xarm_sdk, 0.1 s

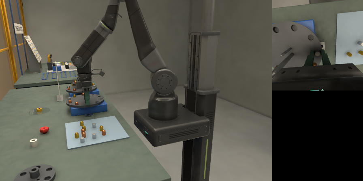R 395 -200 72, 0 0 -100, 0 100 0, 24. Base. Camera 503 847 417, -33 -90 -27, -94 34 -2
arm.set_servo_cartesian([394.6, -199.9, 71.7, 179.8, -0.2, 179.8])
arm.set_gripper_position(182)
base.move(0.0, 0.0, 0.0)

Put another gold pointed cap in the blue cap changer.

arm.set_servo_cartesian([395.9, -198.6, 85.1, 179.8, -0.2, 179.8])
